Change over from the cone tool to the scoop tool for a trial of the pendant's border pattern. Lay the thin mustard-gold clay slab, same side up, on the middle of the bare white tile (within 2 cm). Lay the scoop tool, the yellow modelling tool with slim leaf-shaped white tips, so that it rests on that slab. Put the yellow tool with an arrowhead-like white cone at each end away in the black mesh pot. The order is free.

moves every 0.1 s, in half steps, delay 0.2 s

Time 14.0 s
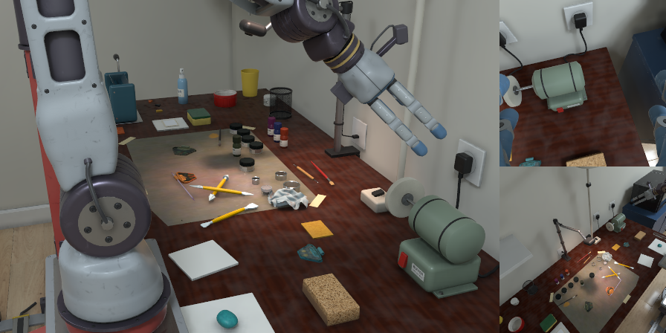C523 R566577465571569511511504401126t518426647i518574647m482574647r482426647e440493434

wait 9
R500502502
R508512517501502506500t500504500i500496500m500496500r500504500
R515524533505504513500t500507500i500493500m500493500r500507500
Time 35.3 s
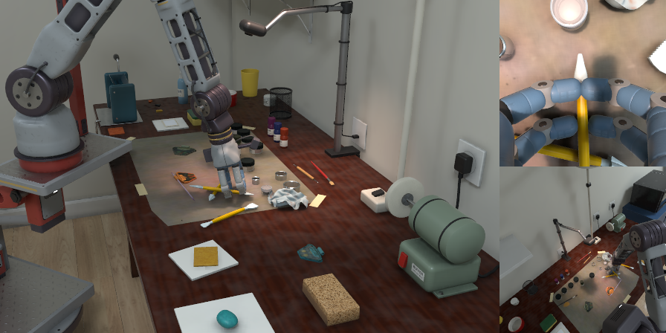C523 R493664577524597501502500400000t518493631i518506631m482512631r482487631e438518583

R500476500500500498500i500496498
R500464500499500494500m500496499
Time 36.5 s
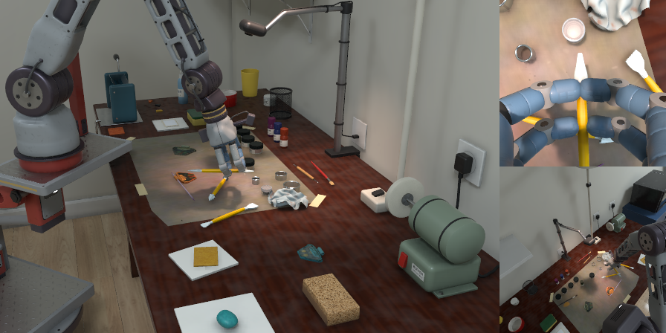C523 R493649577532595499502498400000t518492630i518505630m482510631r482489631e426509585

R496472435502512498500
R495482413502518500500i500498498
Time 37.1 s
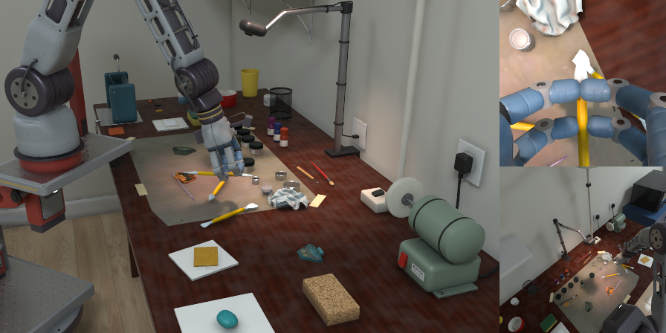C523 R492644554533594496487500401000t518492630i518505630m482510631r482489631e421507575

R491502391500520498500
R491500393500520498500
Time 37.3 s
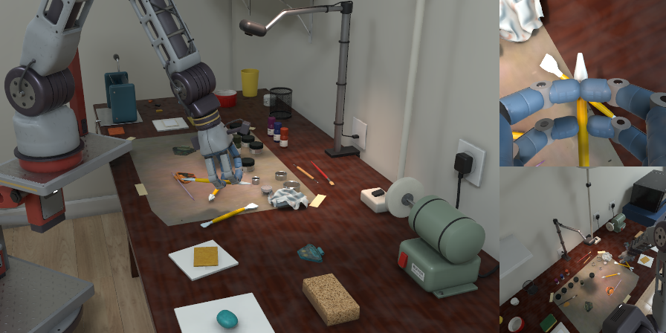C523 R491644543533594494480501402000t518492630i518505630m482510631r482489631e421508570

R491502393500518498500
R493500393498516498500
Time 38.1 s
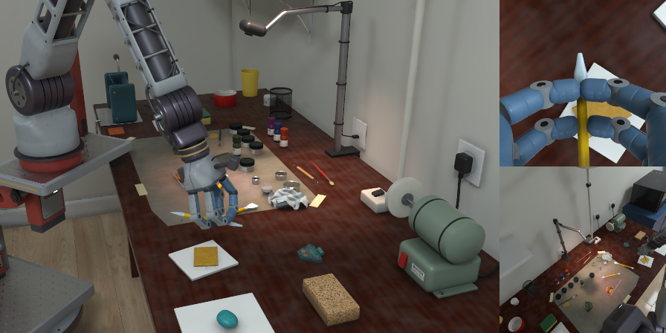C523 R487648500533593486458501409000t518492630i518505630m482510631r482489631e422517549

R500560498499500504500
R500542500
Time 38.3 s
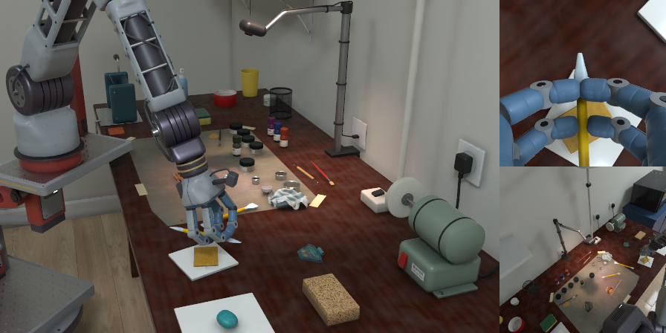C523 R487655498533593486457501410000t518492630i518505630m482510631r482489631e425522545

R500522500500500502500
hold
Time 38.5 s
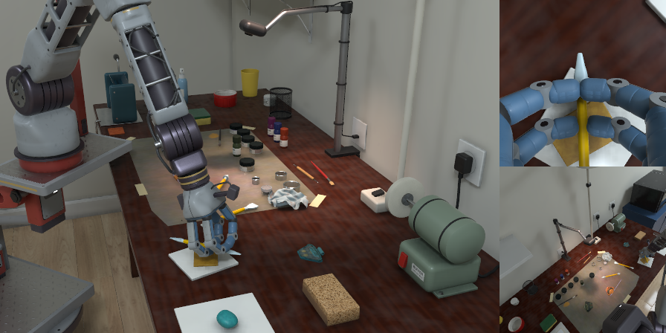C523 R487660498531594485457500410000t518492630i518505630m482510631r482489631e427525543

hold
hold
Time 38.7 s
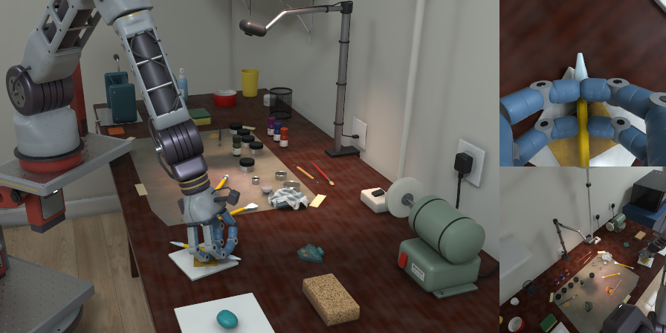C523 R487661498531594486457500410000t518492630i518505630m482510631r482489631e428525543

R500502500t500500499i500499499m500498499r500503499
R500504500t500495500i500506500m500502499r500499499
R500504500t500490501i500513501m500507500r500494500
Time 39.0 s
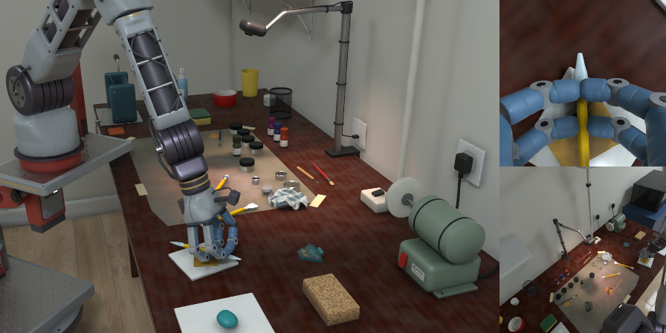C523 R487661498531594486457500410000t518492630i518505630m482510631r482489631e428525543

Rt500489501i500515501m500508500r500492500
Rt500493500m500507500
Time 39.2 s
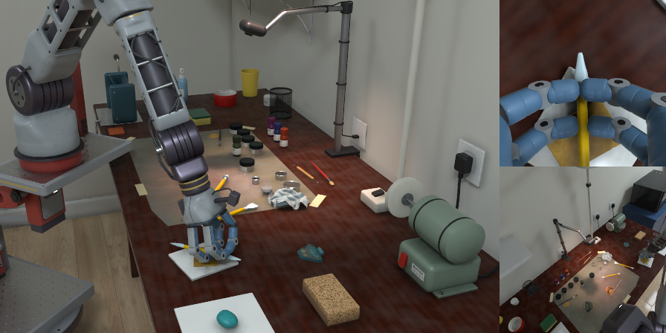C523 R487661498531594486457500410005t518487630i518509630m482512630r482488630e428525543

R500498500t500497500i500505500m500504500
R500494500t500501500
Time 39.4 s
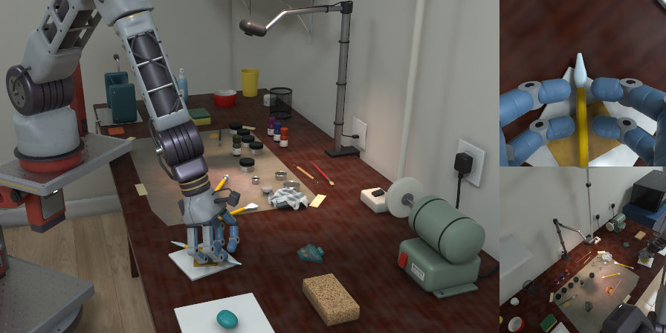C523 R487661498531594486457500410021t518481631i518518631m482517631r482482631e428525543

R500488500500500498500t500501500
R500480500498500498500
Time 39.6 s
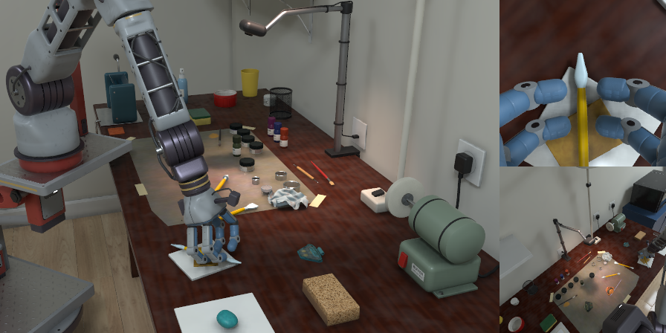C523 R487661498531594486457500410023t518480631i518519631m482519631r482481631e428525543

R498468502497498497500
R501448512498490498500
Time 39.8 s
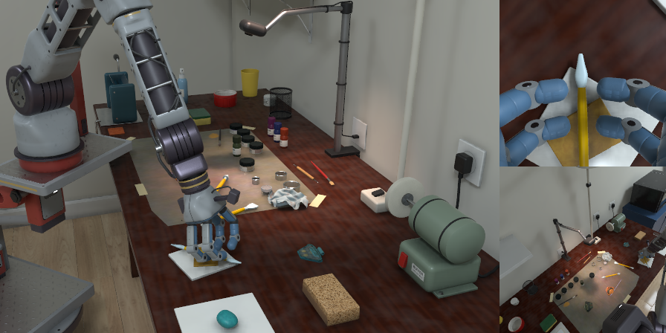C523 R487659498532594485457500410022t518481631i518519631m482519631r482481631e427524543

R498434527500480500500
R499438560500466502500
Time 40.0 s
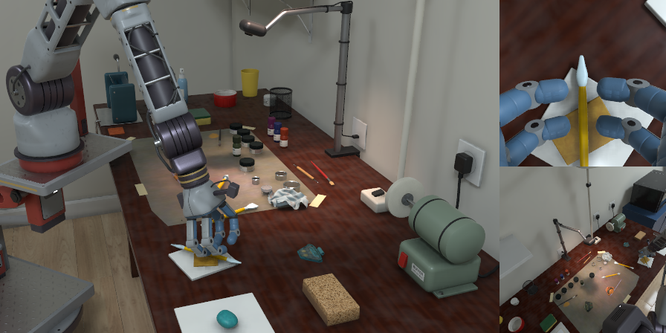C523 R487654498533593485460500408022t518481630i518519631m482519631r482481631e424521546

R499452588501454504500
R499474609501448504500
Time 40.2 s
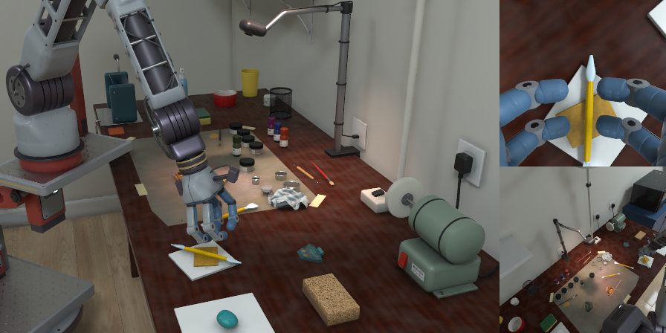C523 R487648504534593489470499405022t518481630i518519631m482519631r482481631e421516550

R498490615501448504500
R497500617500448502500
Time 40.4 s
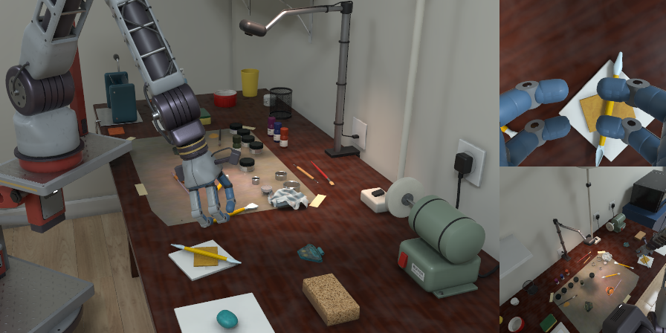C523 R487644515534594495488499401022t518481630i518519631m482519631r482481631e419513555

R497500617500446502500
R498498615500444500500
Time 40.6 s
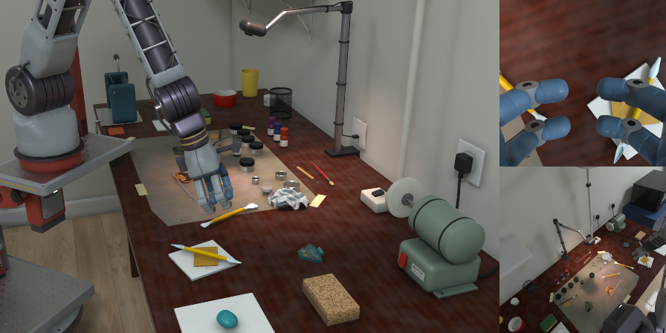C523 R487644527533594501506498400022t518481630i518519631m482519631r482481631e419511560

R499500617500444500500
R499500617500444500500
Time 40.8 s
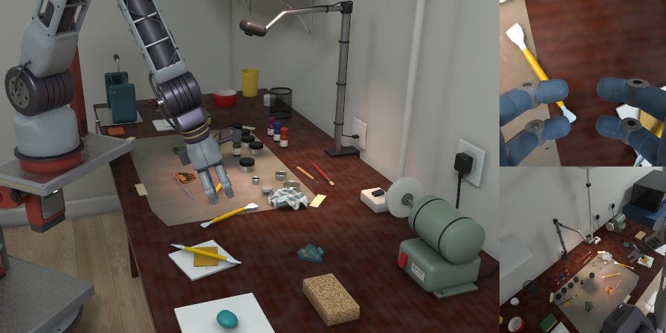C523 R487644539532594507526498403022t518481630i518519631m482519631r482481631e419509564

R499500617500444500500
R498500615500442498500
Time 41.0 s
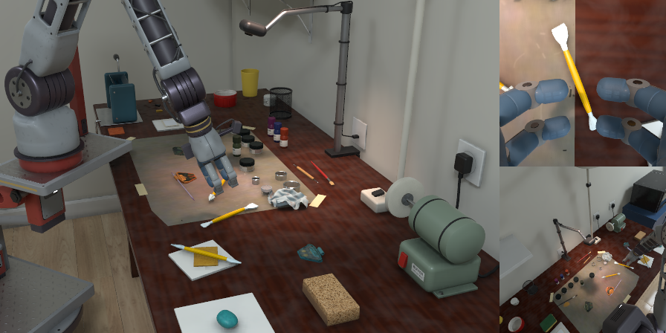C523 R486644551531594512544497410022t518481630i518519631m482519631r482481631e419508568

R496500615500442498500
R498502613500442498500
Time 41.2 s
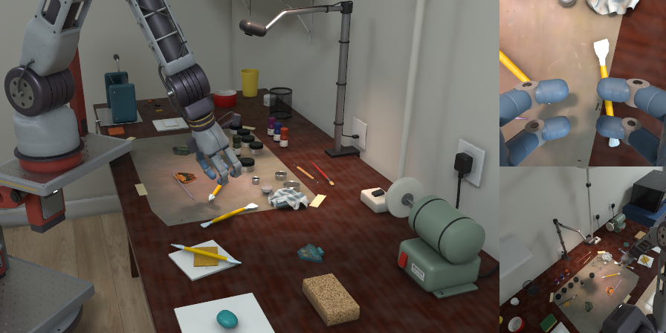C523 R486644564528594518561497421022t518481630i518519631m482519631r482481631e420507573

R499504611500442498500
R501516606502442498500
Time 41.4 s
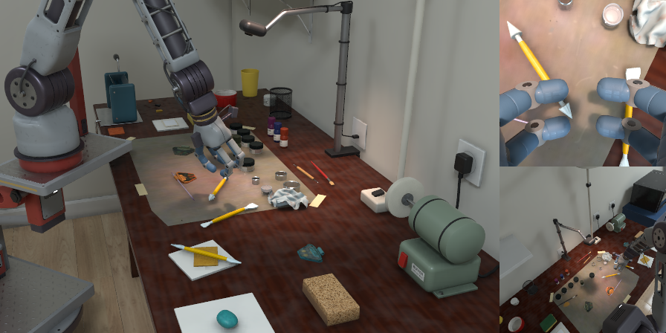C523 R486644575525594522576495435022t518481630i518519631m482519631r482481631e421507577

R501530598502446498500
R501544569502460498500
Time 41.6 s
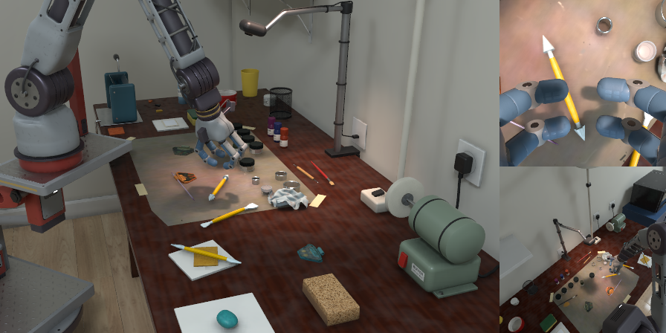C523 R486646587520594527588495453022t518481630i518519631m482519631r482481631e423508581

R500546539500476500500
R501530514500488500500
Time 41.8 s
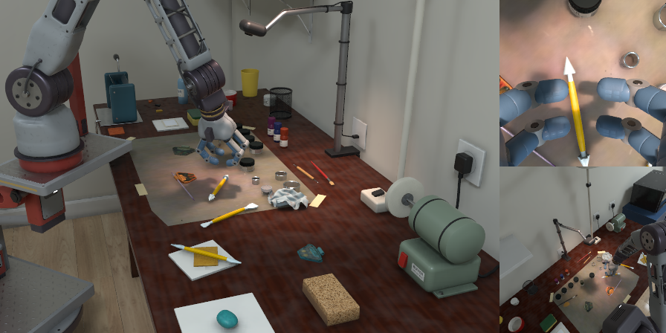C523 R486650595516594530594494467022t518481630i518519631m482519631r482481631e428510584

hold
R500500500
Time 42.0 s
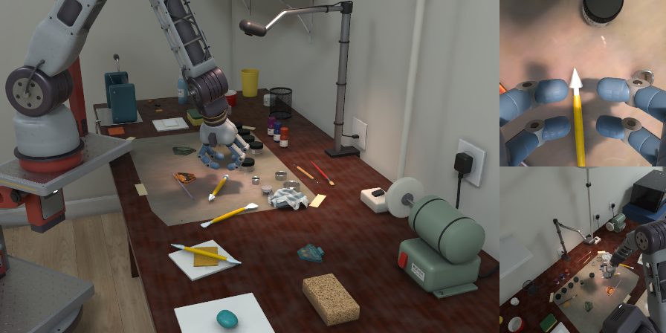C523 R486654597515594530596494472022t518481630i518519631m482519631r482481631e432513585

hold
R500502500
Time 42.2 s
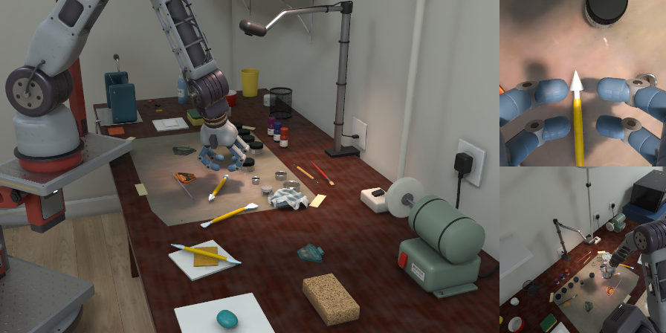C523 R486654597515594530596494472022t518481630i518519631m482519631r482481631e432513585

R498516502500500502500
R497532507501500506500
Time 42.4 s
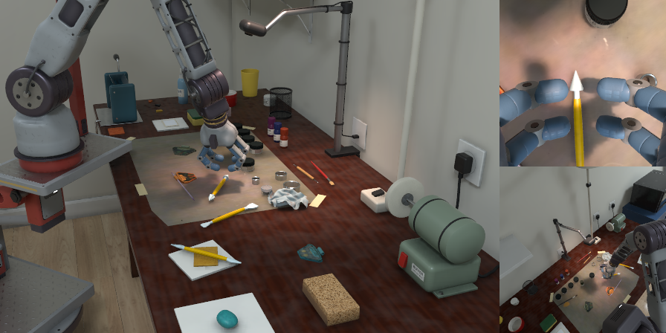C523 R486654597515594530596494472022t518481630i518519631m482519631r482481631e432513585

R498542509502500508500
R498542509501498506500
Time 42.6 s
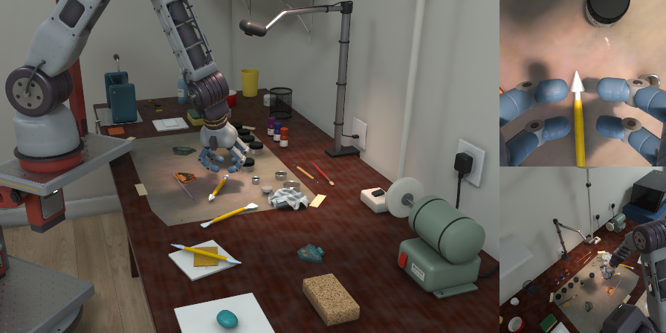C523 R486657598513594531596496472022t518481630i518519631m482519631r482481631e434515584

R500534508501498504500
R501524506499498504500
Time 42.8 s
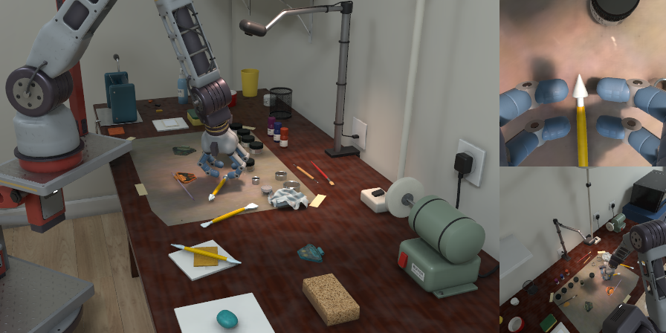C523 R486661598511594531596498473022t518481630i518519631m482519631r482481631e438518584

R501512504
hold
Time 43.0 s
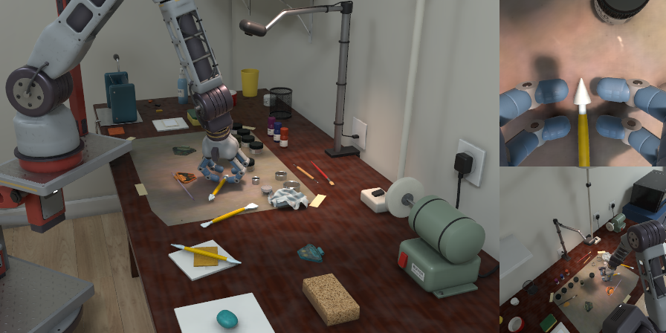C523 R486664599509595531596500473022t518481630i518519631m482519631r482481631e440520585

hold
hold
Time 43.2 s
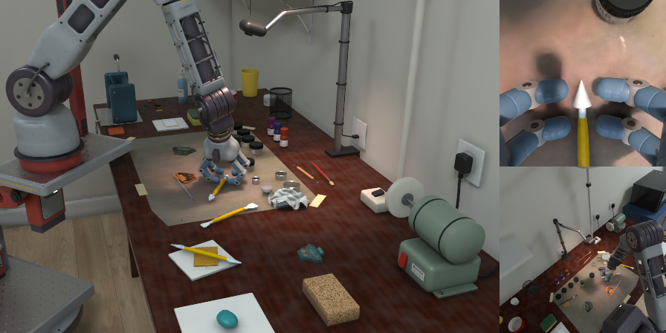C523 R486665599509595531596500474022t518481630i518519631m482519630r482481630e441520585

Rt500503500i500496500m500497500r500503500
Rt500505500i500495500m500495500r500505500
Ri500495500
Rt500503500i500495500m500495500r500505500
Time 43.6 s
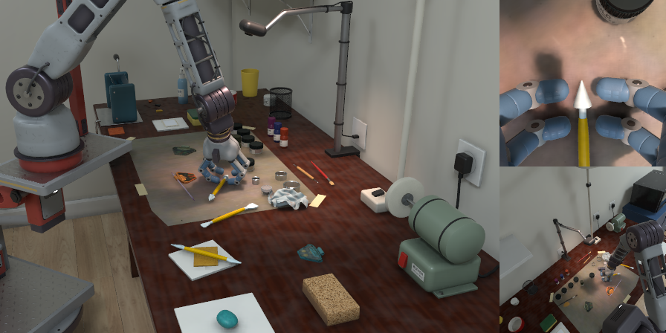C523 R486665599509595531596500474017t518484630i518517631m482517630r482483630e441520585

Rt500503500i500495500m500495500r500505500
Ri500495500m500495500r500505500
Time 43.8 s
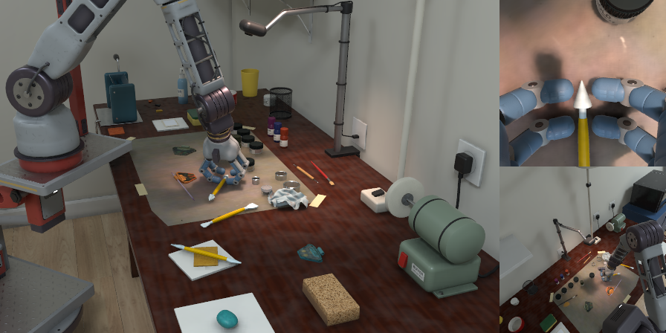C523 R486665599509595531596500474012t518486630i518514631m482514630r482486630e441520585

Rt500503500i500495500m500495500r500505500
Rt500504500i500495500m500495500r500502500
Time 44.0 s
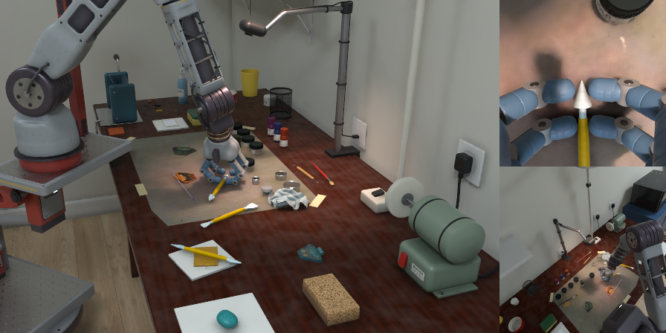C523 R486665599509595531596500474007t518488630i518511631m482511631r482488631e441520585

Ri500495500m500501500r500499500
Rt500504500i500495500m500501500r500499500
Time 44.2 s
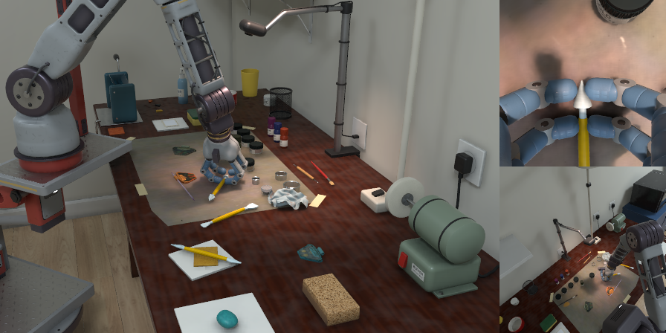C523 R486664599509595531596500473003t518490631i518509631m482510631r482489631e441520585

Rt500504500
Rt500504500
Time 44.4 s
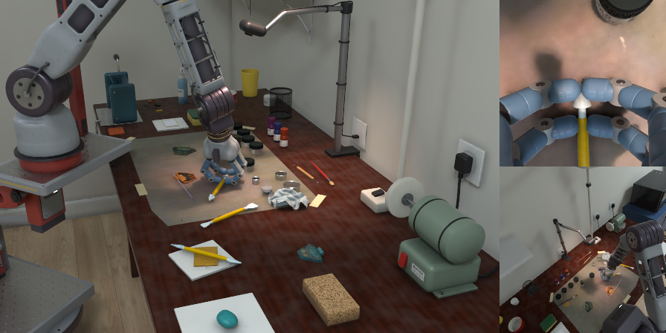C523 R486664599509595531596500474000t518492631i518506631m482511631r482488631e441520585

R500498500t500501498i500496497m500496498r500504498
R500492500
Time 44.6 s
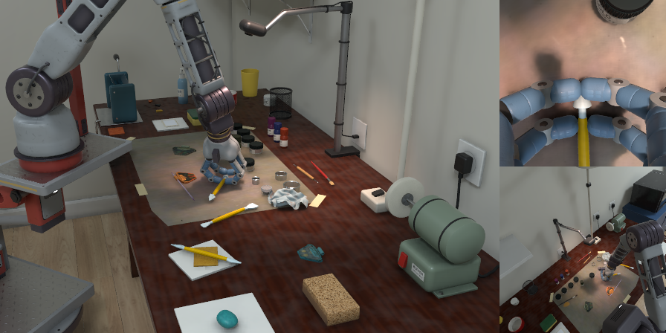C523 R486664599509595531596500474000t518493631i518506632m482511631r482488631e441520585

R500482500502500498500t500501498i500495497m500495498r500505498
R500470500501500494500t500502499
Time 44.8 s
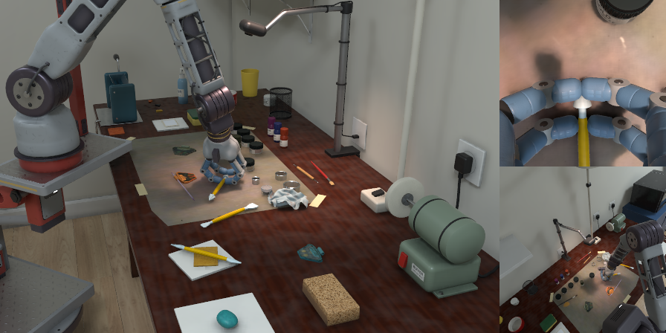C523 R486664599509595531596500473000t518492630i518505631m482510631r482489631e440519585

R500460500498500492500
R498450500498500490500
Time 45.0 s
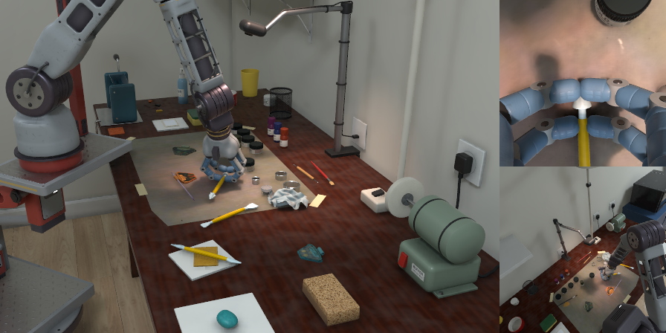C523 R486661599510594531596498474000t518492630i518505631m482510631r482489631e438517585

R498450500498500490500
R500458500500500492500
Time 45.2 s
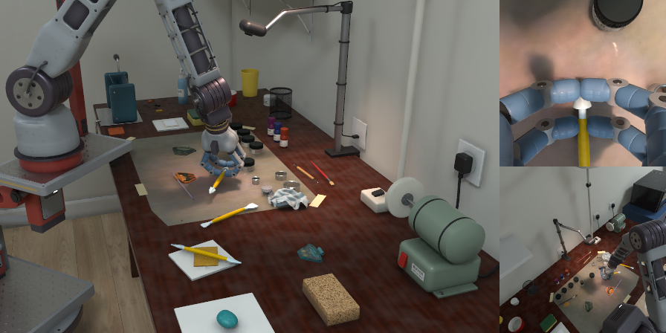C523 R486656599514594531596495474000t518492630i518505631m482510631r482489631e434514586

R500474500
Rt500502499
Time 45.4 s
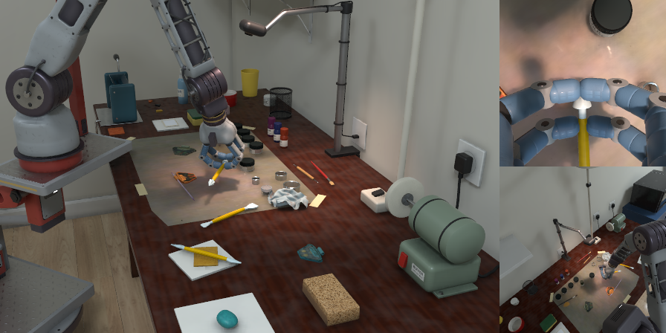C523 R486652600517594530596492474000t518492630i518505631m482510631r482489631e429511586

Ri500497498
hold
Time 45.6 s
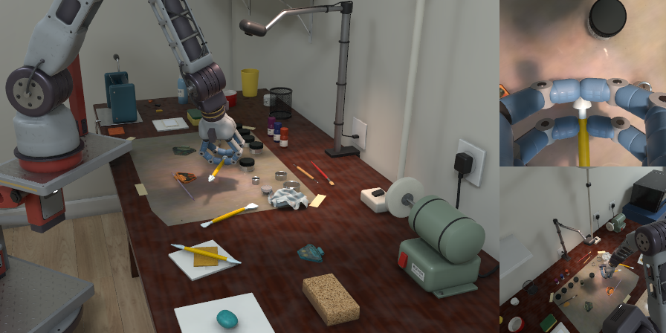C523 R485650599517594531596491474000t518492630i518505631m482510631r482489631e428510586

Rt500501499
R501490506498500498500
R502472518495502497500
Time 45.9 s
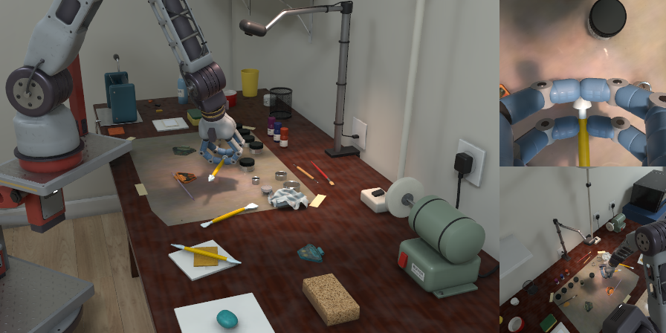C523 R486650599517594531596491474000t518492630i518505631m482510631r482489631e428510586

R503460540490502494500
R503458563486500491500
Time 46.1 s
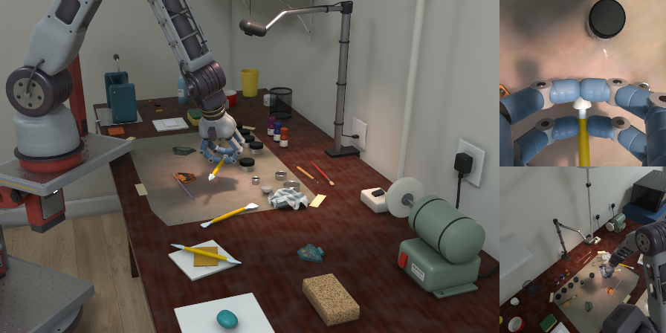C523 R486648601518594529596490473000t518492630i518504630m482510631r482489631e426508588

R503464581481498488500
R503468589483498485500
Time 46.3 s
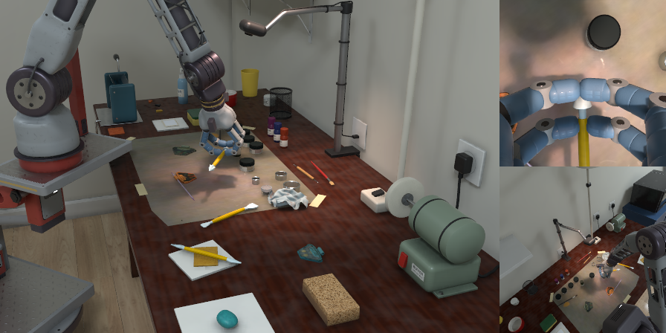C523 R486643607521595524595486474000t518492630i518504630m482510631r482489631e421506592

R501474592488498480500
R501476592493498477500
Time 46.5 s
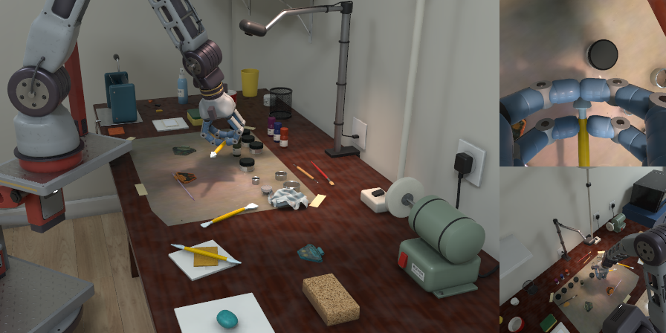C523 R487640615525595518595479476000t518492630i518504630m482510631r482489631e417504599

R503476591499500478500
R503476591503502477500i500498498
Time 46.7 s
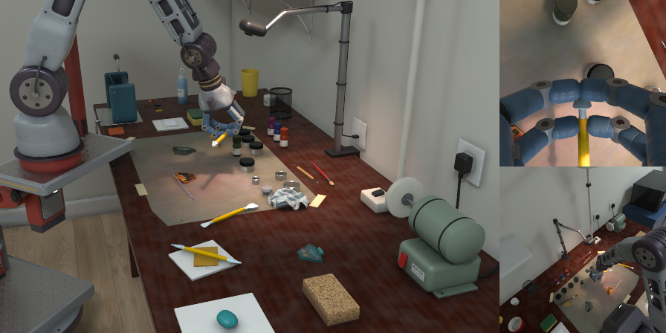C523 R487638625533593515593471477000t518492630i518504630m482510631r482489631e414502603

R503478579508502480500
R503482561509502486500
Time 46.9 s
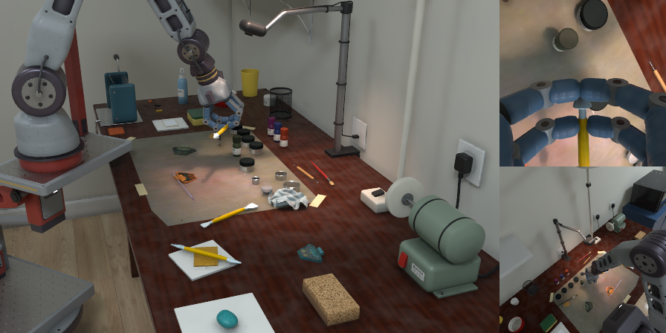C523 R488636634540590516590464476000t518492630i518504630m482510631r482489631e411502607

R504486546508500490500
R503488540510500492500
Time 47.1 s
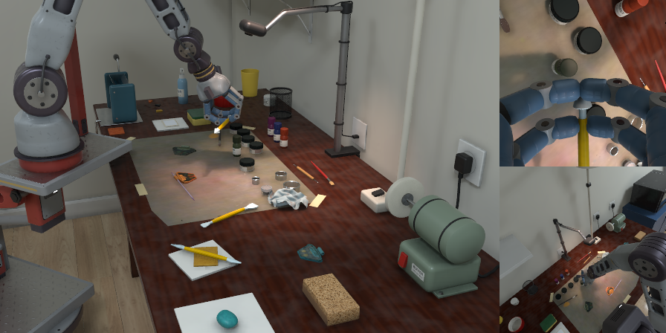C523 R488634640545587518588460474000t518492630i518505630m482510631r482489631e410502609

R502488538510500492500
R504486548514500491500
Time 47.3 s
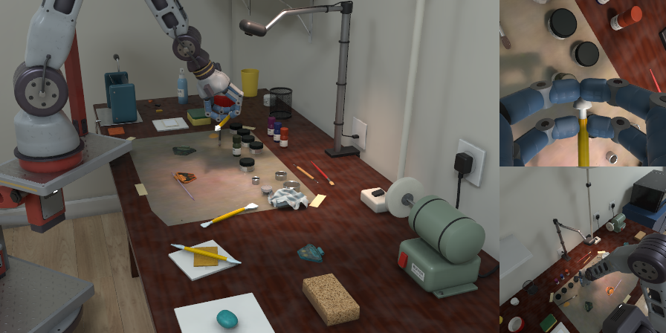C523 R489633644548586519587458473000t518492630i518505630m482510631r482489631e410502611

R508480574522502489500
R515476597530504489500
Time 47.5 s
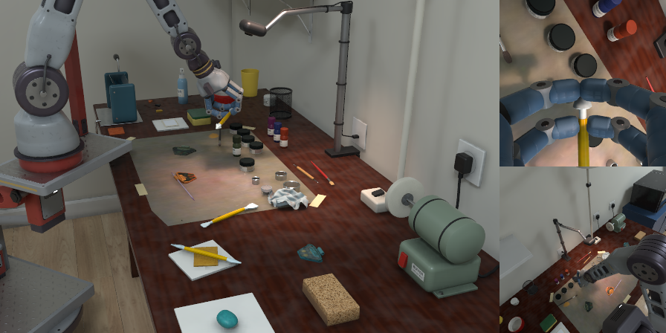C523 R489631649551583523585456471000t518492630i518505630m482510631r482489631e409502612

R519474608535504490500
R526474609537504492500
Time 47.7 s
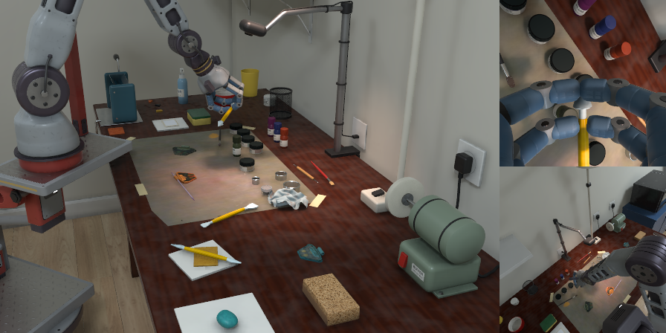C523 R491629658554578530583456466000t518492630i518505630m482510631r482489631e409502614

R530472608538504494500
R535472605538506496500
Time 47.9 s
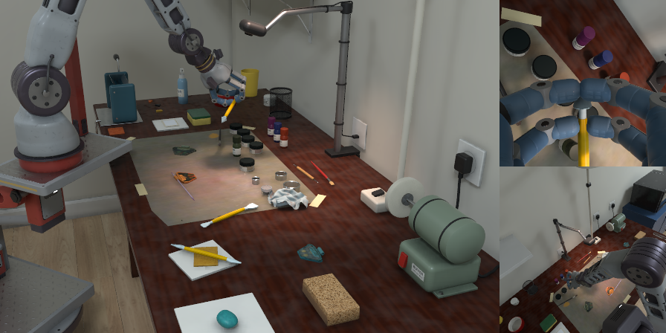C523 R493626670557572539581458459000t518492630i518505630m482510631r482489631e411504618

R541472604536506498500t500501499
R545472603534506499500
